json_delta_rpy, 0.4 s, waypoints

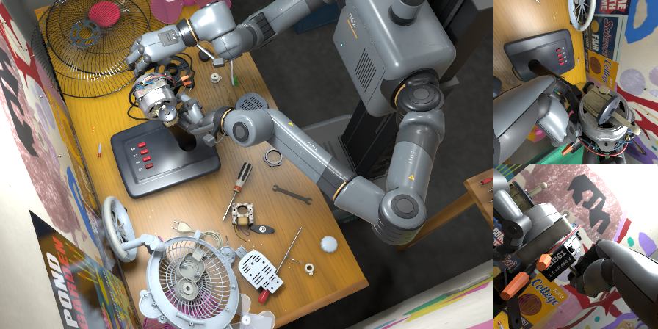R 675 -90 391, 64 -10 -77, 77 21 61, 0, tips 15 44 122, 24 50 124, 6 49 121, -14 43 56. L 617 1 374, 49 -86 14, -25 1 97, 0, tips 16 -37 107, 25 -54 109, 6 -43 70, -13 -40 62. Base. Camera 675 587 1384, -16 -35 -93, -94 33 4

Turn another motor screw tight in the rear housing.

{"right": {"position": {"x": -0.8, "y": 2.1, "z": 2.0}, "rotation": {"roll": -0.3, "pitch": 0.0, "yaw": 0.1}, "thumb": {"thumb_x": 6.4, "thumb_y": 28.4, "thumb_z": -15.6}, "index": {"index_x": -1.0, "index_y": -17.9, "index_z": -9.1}, "middle": {"middle_x": 0.0, "middle_y": -8.6, "middle_z": -5.2}, "ring": {"ring_x": 0.2, "ring_y": -0.6, "ring_z": 0.4}}, "left": {"position": {"x": 0.5, "y": 0.4, "z": 0.0}, "rotation": {"roll": 2.5, "pitch": -19.2, "yaw": -1.4}, "thumb": {"thumb_x": 4.3, "thumb_y": -16.0, "thumb_z": -7.8}, "index": {"index_x": -1.0, "index_y": 16.0, "index_z": -11.0}, "middle": {"middle_x": 0.0, "middle_y": 0.0, "middle_z": -4.9}, "ring": {"ring_x": 0.0, "ring_y": -1.0, "ring_z": -3.9}}}
